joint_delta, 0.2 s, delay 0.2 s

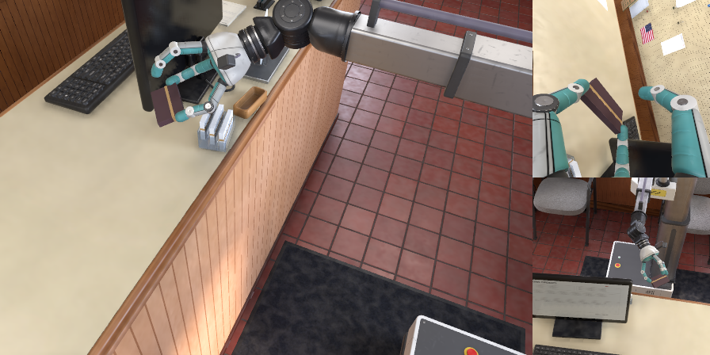R joints -89 151 151 56 -45 -4, -76 920 255, -57 71 -40, 55 70 45, 84, tips 0 -58 147, 32 18 145, -46 30 147. Torso joints 870. Camera -623 530 733, 64 23 -73, 38 -92 5

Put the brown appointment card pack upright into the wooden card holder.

R530488488502472330490t500505500i507505501m504492500 T499
